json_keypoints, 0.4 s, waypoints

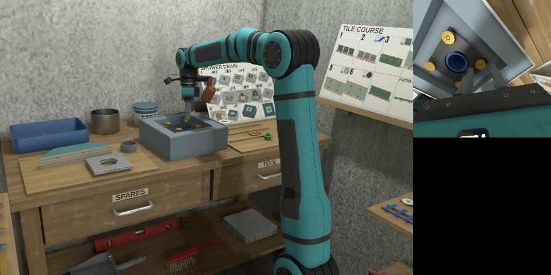R 760 -16 108, 0 0 -100, 86 -51 0, 37. Camera -466 682 517, 79 -51 -34, -53 -85 3
{"arm": {"points": [760.5, -16.0, 228.0, 736.0, -1.7, 108.0, 784.7, -30.8, 108.0]}}

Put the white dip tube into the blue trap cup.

{"arm": {"points": [745.7, -120.1, 240.2, 711.1, -99.8, 120.2, 779.9, -140.8, 120.2]}}
